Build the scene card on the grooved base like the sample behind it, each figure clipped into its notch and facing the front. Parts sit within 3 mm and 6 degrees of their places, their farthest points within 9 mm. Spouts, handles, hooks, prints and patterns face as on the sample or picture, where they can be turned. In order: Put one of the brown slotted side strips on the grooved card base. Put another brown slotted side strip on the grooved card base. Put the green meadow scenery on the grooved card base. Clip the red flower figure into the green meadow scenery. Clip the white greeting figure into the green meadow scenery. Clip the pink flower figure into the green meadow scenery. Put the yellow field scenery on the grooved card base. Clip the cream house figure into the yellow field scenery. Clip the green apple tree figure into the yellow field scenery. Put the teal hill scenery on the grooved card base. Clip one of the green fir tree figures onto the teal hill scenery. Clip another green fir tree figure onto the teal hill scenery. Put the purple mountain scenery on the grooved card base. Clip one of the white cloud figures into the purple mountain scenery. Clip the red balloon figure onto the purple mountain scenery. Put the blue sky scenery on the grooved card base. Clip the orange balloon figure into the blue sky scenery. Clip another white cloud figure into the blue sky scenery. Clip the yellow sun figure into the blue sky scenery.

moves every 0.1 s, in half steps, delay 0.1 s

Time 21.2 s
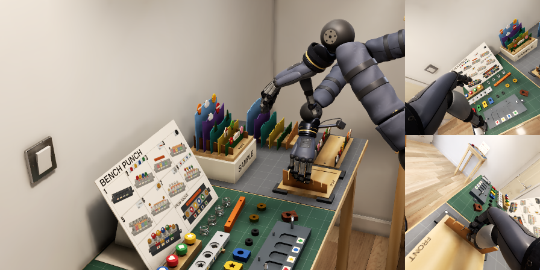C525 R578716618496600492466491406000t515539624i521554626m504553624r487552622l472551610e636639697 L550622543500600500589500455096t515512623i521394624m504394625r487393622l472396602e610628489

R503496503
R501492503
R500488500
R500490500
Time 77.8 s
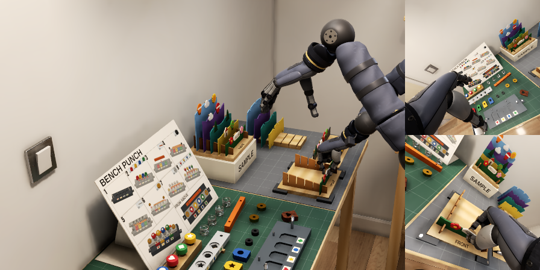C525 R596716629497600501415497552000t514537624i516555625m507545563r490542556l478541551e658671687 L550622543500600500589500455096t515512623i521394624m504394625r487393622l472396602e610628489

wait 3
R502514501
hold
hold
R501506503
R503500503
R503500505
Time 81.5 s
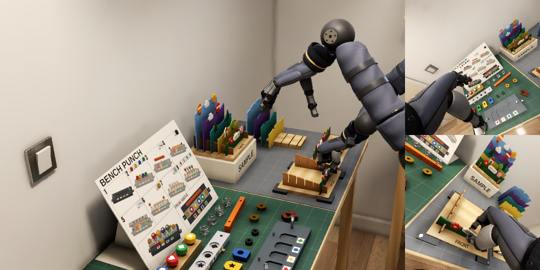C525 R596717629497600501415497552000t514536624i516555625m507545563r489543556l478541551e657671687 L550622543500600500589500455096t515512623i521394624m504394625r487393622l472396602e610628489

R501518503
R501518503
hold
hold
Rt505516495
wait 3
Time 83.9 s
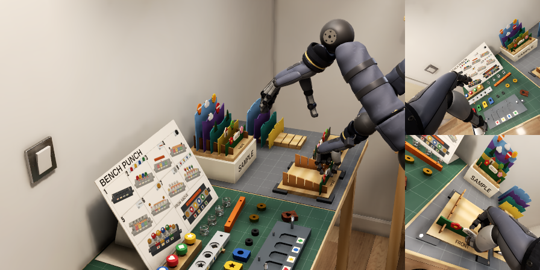C525 R596717629498600501415497552007t515531624i516563625m507543570r490541562l478540557e658672686 L550622543500600500589500455096t515512623i521394624m504394625r487393622l472396602e610628489

R502488501m500500502r500500502
R502480501m499500502
R501472496r500499501l501500501
R501470492t500504500i500496500m500501502r500499502l501499501e484490497
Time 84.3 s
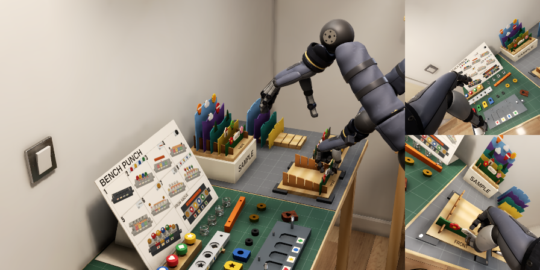C525 R596714629498600501415497552007t515531624i516563626m507543572r490541565l478540558e657671687 L550622543500600500589500455096t515512623i521394624m504394625r487393622l472396602e610628489

R498474489t500505500i500495500
R497480484t500505500i500495500m500501501
R496490486t501505500i501494500
R495498490t500505500i500494500
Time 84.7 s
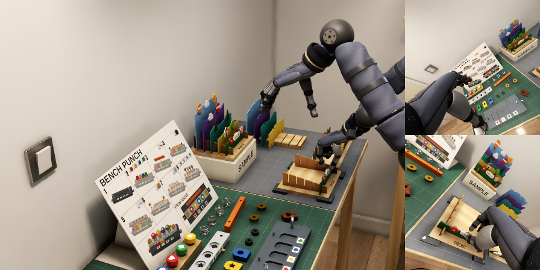C525 R596709626498600501415497552000t515535624i516558626m506543574r490540566l479539560e654670685 L550622543500600500589500455096t515512623i521394624m504394625r487393622l472396602e610628489

R497504495t500505500i501494500
R501508498t500505500
R500510500t500505499i501494498r500500499
R500510500t501506498i501493498m500500497r500500497l500501498
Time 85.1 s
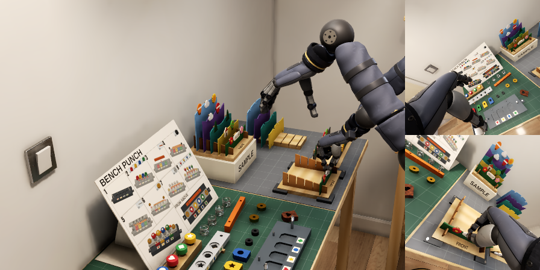C525 R595709625498600501415497552000t515540625i517552626m506544574r490540566l479539560e654670683 L550622543500600500589500455096t515512623i521394624m504394625r487393622l472396602e610628489

R502510501t500505498i500496499
R502510501t501509497i501493497m500500497r500500497l500500498
R501512503m500500498r500501498l501500498
R501512503t501510497m500500498r500501498
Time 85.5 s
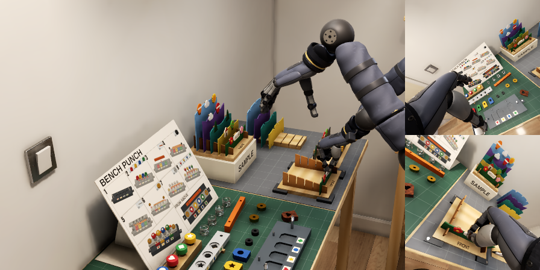C525 R595710624497600501415497552000t515541625i517549625m506544572r490540564l478540558e654670683 L550622543500600500589500455096t515512623i521394624m504394625r487393622l472396602e610628489

R503512503501500498500i501493498
R503510503m500500499
Rl500501499
Rr500500499
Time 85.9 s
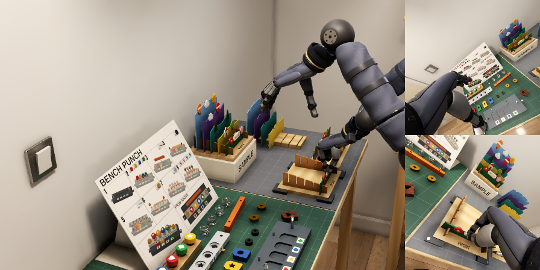C525 R595711624497600501415497552000t514540625i517547624m506544569r490541562l479540556e654671683 L550622543500600500589500455096t515512623i521394624m504394625r487393622l472396602e610628489

hold
hold
R501502503
R500498500
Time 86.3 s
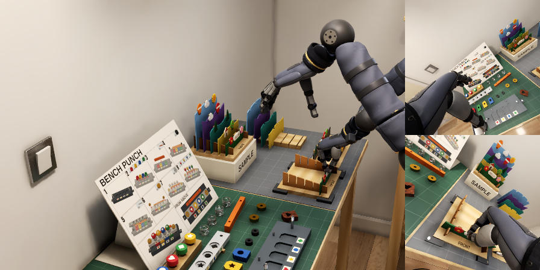C525 R595711624497600501415497552000t514540625i517548625m506544569r490541561l479540555e654671683 L550622543500600500589500455096t515512623i521394624m504394625r487393622l472396602e610628489

R499494502t502505498i501498499m500500501r500500501l500499501
R501488504t502496499i499507500m500500503r500499503l500500502
R504488508499496502500t502490500i498514501m500500505r500499505l500500502
R506494513501492503500t501490500i498513500r500499503l500500502
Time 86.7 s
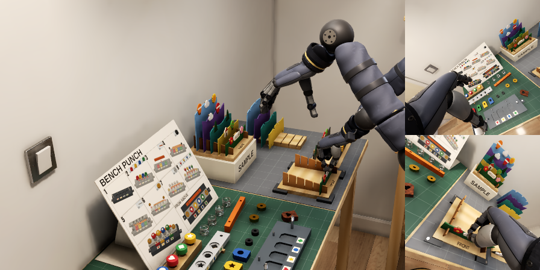C525 R595710625498600501415498552000t514539624i517551625m506544570r490541562l478540556e654670683 L550622543500600500589500455096t515512623i521394624m504394625r487393622l472396602e610628489

R508500520r500500502
R506504519t500497500l500500501
R504508514
R501510504l501500501e500498506
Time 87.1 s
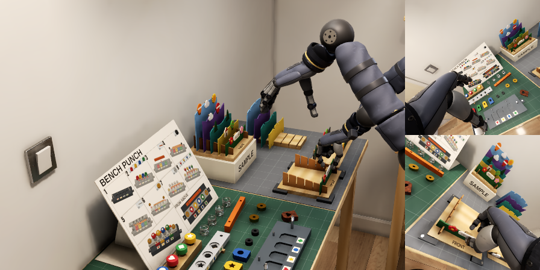C525 R597709628497600502413496549009t515530624i515563625m506544574r490540566l478540558e656670687 L550622543500600500589500455096t515512623i521394624m504394625r487393622l472396602e610628489

R502516501
R500520500
R500520500l500499501
R500516500
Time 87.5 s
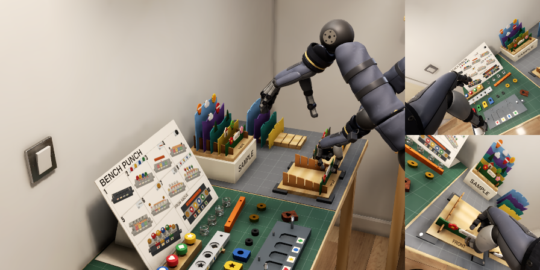C525 R597713629497600502413496549010t515529624i515564625m506544574r490540566l479540559e657670688 L550622543500600500589500455096t515512623i521394624m504394625r487393622l472396602e610628489

R502510501
hold
hold
Rt500505500i500497501
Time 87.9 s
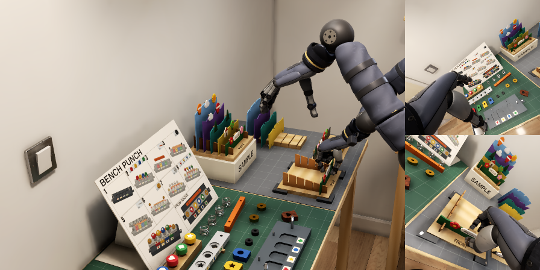C525 R597715629497600502413496549010t515529624i515564625m506544574r490540566l479539560e657671688 L550622543500600500589500455096t515512623i521394624m504394625r487393622l472396602e610628489

Rt500506500
Ri500495500
Rt500505500i501493500
Rt500505500i501493500
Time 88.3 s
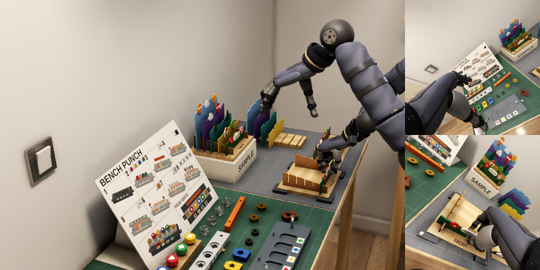C525 R597715629497600502413496549002t515535625i516559626m506544574r490540566l479539560e657671688 L550622543500600500589500455096t515512623i521394624m504394625r487393622l472396602e610628489

Rt500505500i500496500
R500500500t501504498i501494497
Rt501510496i502488495m500500497r500500498l500500498
Rt502515494i503483493r500500497l501500497
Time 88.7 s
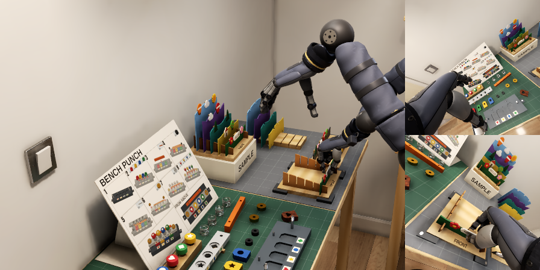C525 R597715629497600502413496549000t515536625i516557626m506544574r490540566l479539560e657671688 L550622543500600500589500455096t515512623i521394624m504394625r487393622l472396602e610628489

Rt502516494m500500497r500500497
Rm500500497r500500497l501501497
Rm500500497r500500497
Rm500500497r500500497l500500498
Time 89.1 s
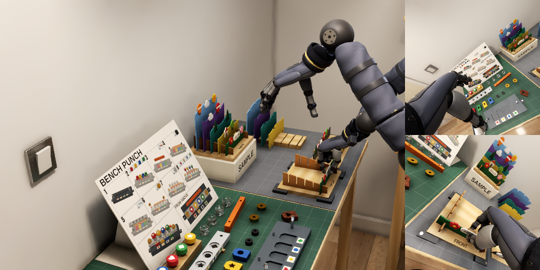C525 R597715629497600502413496549000t515537624i516556626m506544570r490540562l479540556e657671688 L550622543500600500589500455096t515512623i521394624m504394625r487393622l472396602e610628489

Rm500500497r500500497l500500498
hold
Rm500500497r500501497l500501498
hold
Rm500500497l500501498
Rm500501498r500501499
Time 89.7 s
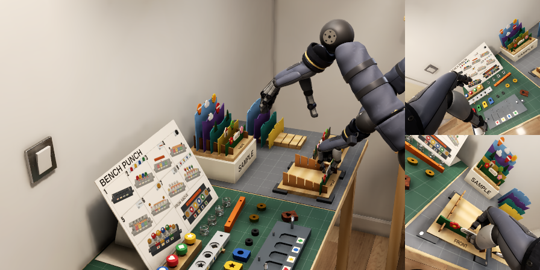C525 R597715629497600502413496549000t515537624i516556626m506544565r490541557l478541552e657671688 L550622543500600500589500455096t515512623i521394624m504394625r487393622l472396602e610628489

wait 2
R501498503r499502499l500501500
hold
R501498503
R501500503
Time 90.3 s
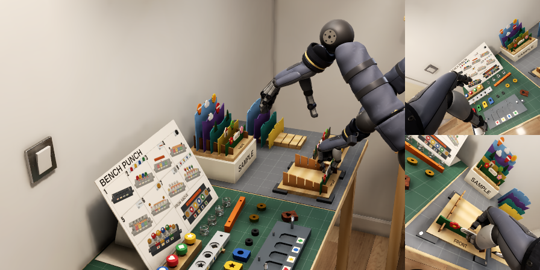C525 R597715629497600502413496549000t515537624i516556626m506545563r490542556l478542551e657671688 L550622543500600500589500455096t515512623i521394624m504394625r487393622l472396602e610628489

R501502503
R502504501
R500504500
hold
hold
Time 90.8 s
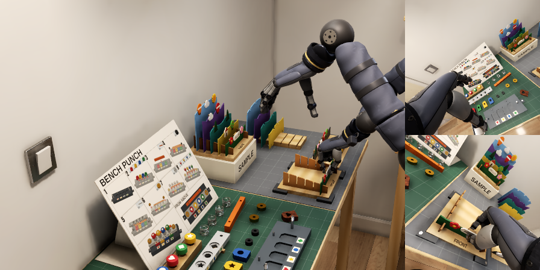C525 R597715629497600502413496549000t515537624i516556626m506545563r490543556l478542551e658671688 L550622543500600500589500455096t515512623i521394624m504394625r487393622l472396602e610628489

hold
hold
hold
R501504503
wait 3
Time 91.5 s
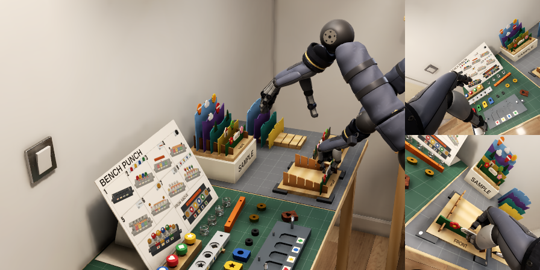C525 R597715629497600502413496549000t515537624i516556626m506545563r490543556l478542551e658671688 L550622543500600500589500455096t515512623i521394624m504394625r487393622l472396602e610628489

R501502503
R503500503
R503500505
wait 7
R503498505
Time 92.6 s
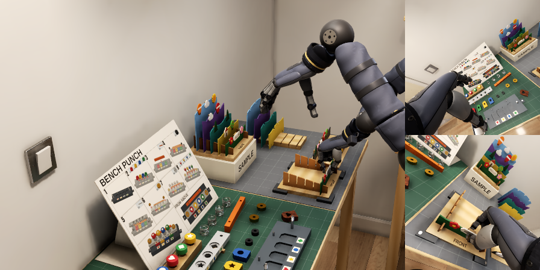C525 R597715629497600502413496549000t516537624i516556626m506545563r490543556l478542551e658671689 L550622543500600500589500455096t515512623i521394624m504394625r487393622l472396602e610628489

hold
hold
R502500501
R500502500
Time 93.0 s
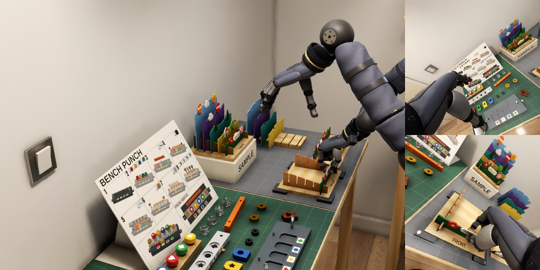C525 R597715630497600502413496549000t515537624i516556626m506545563r490543556l478542551e658671689 L550622543500600500589500455096t515512623i521394624m504394625r487393622l472396602e610628489

R500504500
R500506500
hold
R500506500
hold
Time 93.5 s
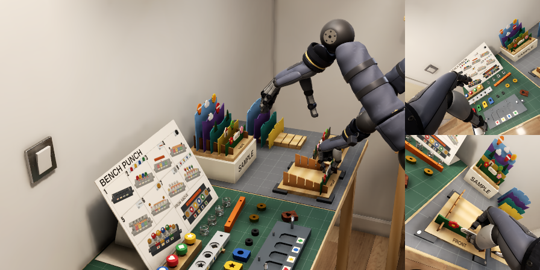C525 R597716630497600502413496549000t515537624i516556626m506545563r490543556l478542551e658671689 L550622543500600500589500455096t515512623i521394624m504394625r487393622l472396602e610628489

hold
hold
hold
hold
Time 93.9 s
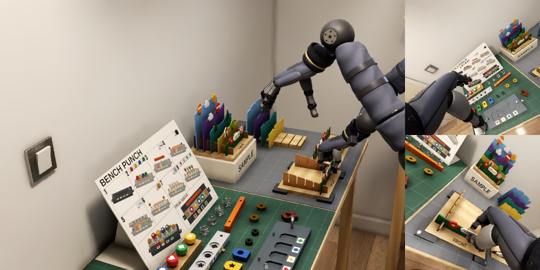C525 R597716630497600502413496549000t515537624i516556626m506545563r490543556l478542551e658671689 L550622543500600500589500455096t515512623i521394624m504394625r487393622l472396602e610628489

R500502500
R500500500
R499500497
hold
R499500496
R497500495
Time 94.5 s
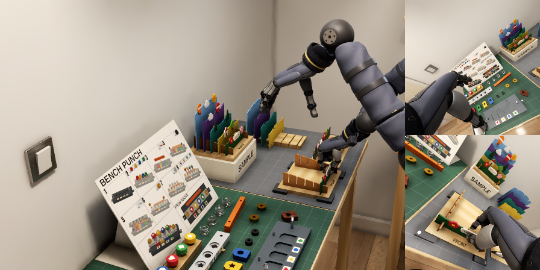C525 R597716630497600502413496549000t515537624i516556626m506545563r490543556l478542551e658671689 L550622543500600500589500455096t515512623i521394624m504394625r487393622l472396602e610628489

R497500495
hold
hold
R499502497
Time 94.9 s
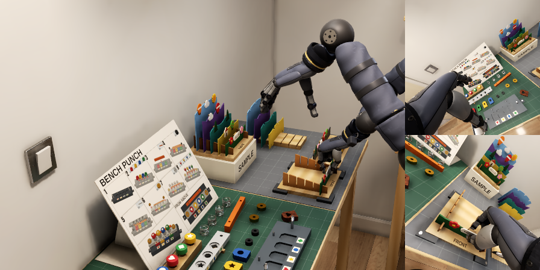C525 R597716629497600502413496549000t515537624i516556626m506545563r490543556l478542551e658671688 L550622543500600500589500455096t515512623i521394624m504394625r487393622l472396602e610628489

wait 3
R499500497
R499498497
R499498497
R499498496
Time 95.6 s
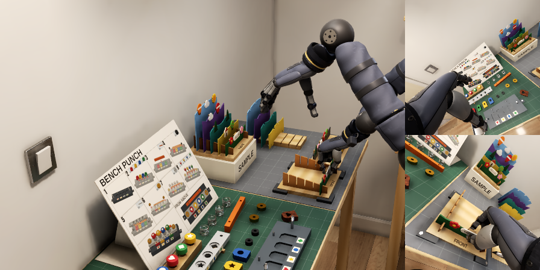C525 R597716629497600502413496549000t515537624i516556626m506545563r490543556l478542551e658671688 L550622543500600500589500455096t515512623i521394624m504394625r487393622l472396602e610628489

hold
R499500497
hold
R499500497
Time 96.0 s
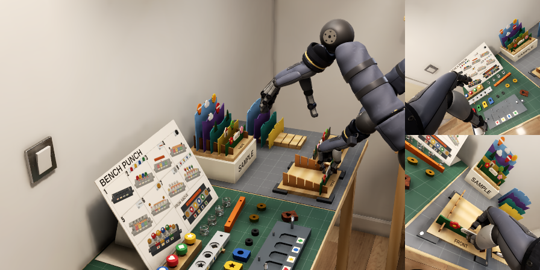C525 R597715629497600502413496549000t515537624i516556626m506545563r490543556l478542551e658671687 L550622543500600500589500455096t515512623i521394624m504394625r487393622l472396602e610628489

hold
R499502497
hold
hold
R499500496
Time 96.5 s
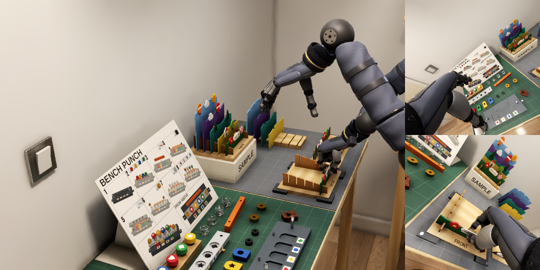C525 R597716629497600502413496549000t514537624i516556626m506545563r490543556l478542551e658671687 L550622543500600500589500455096t515512623i521394624m504394625r487393622l472396602e610628489

hold
R497498495
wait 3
R499502496
R499504496
R499504497
R499506497e497496503
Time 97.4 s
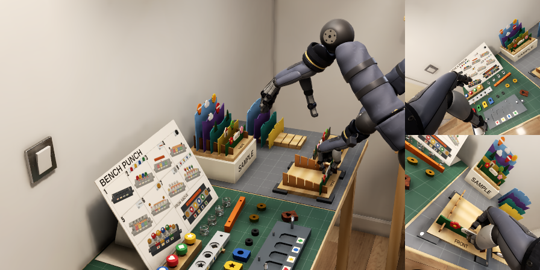C525 R596716628497600502413496549000t514537624i516556626m506545563r490543556l478542551e657671687 L550622543500600500589500455096t515512623i521394624m504394625r487393622l472396602e610628489

hold
R501504498
R501504498
hold
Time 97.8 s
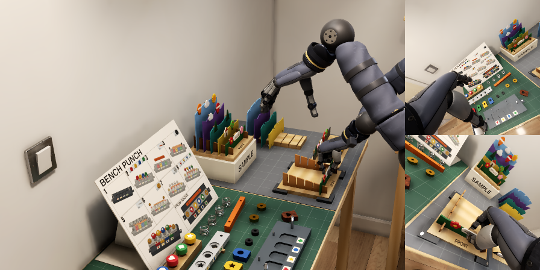C525 R596716628497600502413496549000t514537624i516556626m506545563r490543556l478542551e657671687 L550622543500600500589500455096t515512623i521394624m504394625r487393622l472396602e610628489

hold
R500506500
R500510500t504515495
R500512500
R500512500
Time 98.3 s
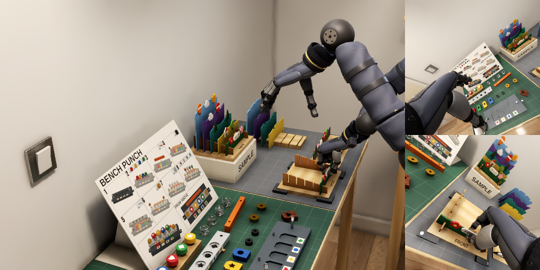C525 R597717629497600502413496549000t515537624i516556626m506545563r490543556l478542551e657671688 L550622543500600500589500455096t515512623i521394624m504394625r487393622l472396602e610628489

R500512500
R500512500
hold
R500512500
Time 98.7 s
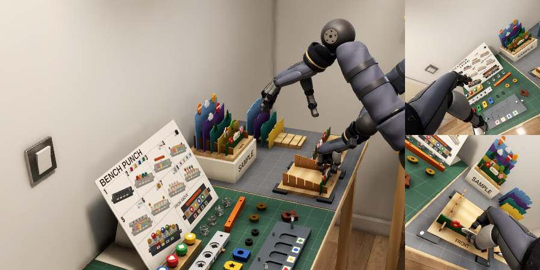C525 R597717629496600502413496549000t515537624i516556626m506545563r490543556l478542551e658671688 L550622543500600500589500455096t515512623i521394624m504394625r487393622l472396602e610628489

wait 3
R500508500t502508498i501492498
R500502500t499500500i500499500
Rt500498500i500501500
Rt500497500i500502500
Rt501497500i500504500
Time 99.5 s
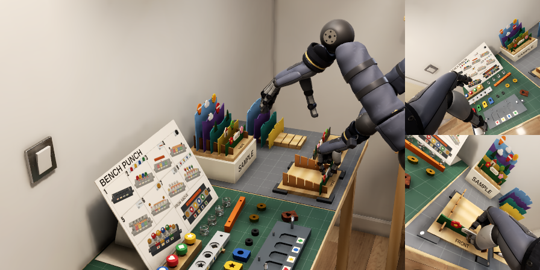C525 R596717628497600502413496549001t514536624i516557626m506545563r490543556l478542551e658671688 L550622543500600500589500455096t515512623i521394624m504394625r487393622l472396602e610628489

Rt501494500i499507499m500500502r500499502l500499501
Rt500496500m500499506r501497503l501498505
R501488504t500497500i499503500m500499504r500499505l500499503
R501472509m500498505r500499503l501499505
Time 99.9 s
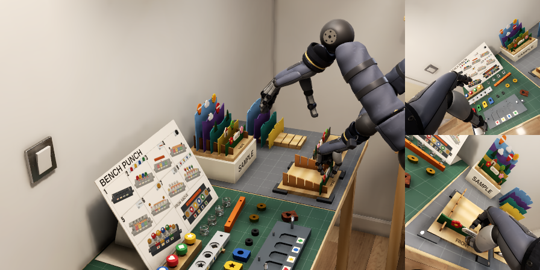C525 R597717628497600502413496549008t515531624i515562625m506545564r490542557l478541552e658671687 L550622543500600500589500455096t515512623i521394624m504394625r487393622l472396602e610628489

R501460528500498500500m500499504r500500502l501499504
R504454552m500499504r500500502e505476553
R506458576499498497500r500500502l500500502
R508468589499496497500m500500502r500500502
